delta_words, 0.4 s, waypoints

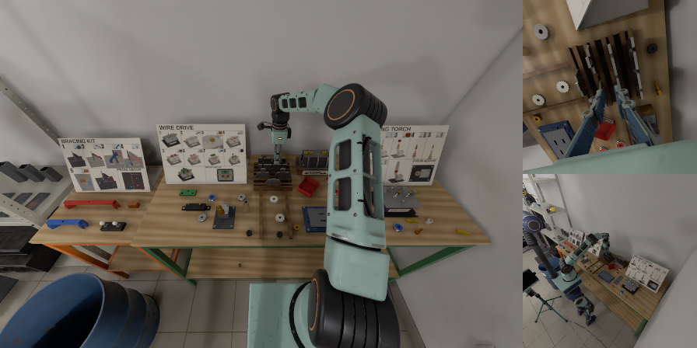R 76 596 649, 0 100 -1, 0 1 100, 22. Base. Camera 731, 0 74 67, 100 0 0

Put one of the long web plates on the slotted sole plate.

R left 16 down 6 away 19 tipaway 1 B500500500
